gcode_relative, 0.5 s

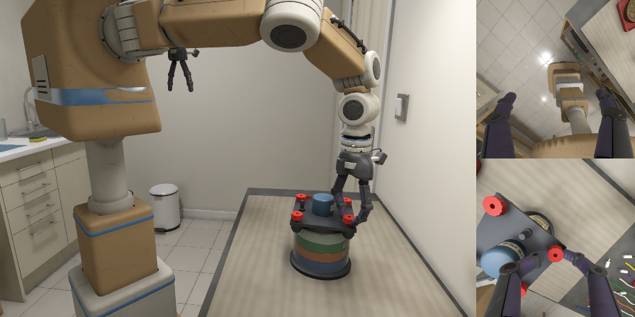R 331 -577 173, 0 0 -100, -33 -94 0, 19, tips 0 -18 146, 0 17 147. L 327 117 444, 0 0 -100, 0 -100 0, 126, tips 0 75 146, 0 -74 147. Base. Camera -247 -875 467, 63 73 -25, 76 -65 -2

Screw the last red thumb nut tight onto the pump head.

T1 G91 G1 X-0.2 Y0.2 Z-3.0 A0.0 B0.0 C0.0 S4.8
T1 M100 (thumb) 0.0 -2.8 1.1
T1 M100 (index) 0.0 5.1 1.9
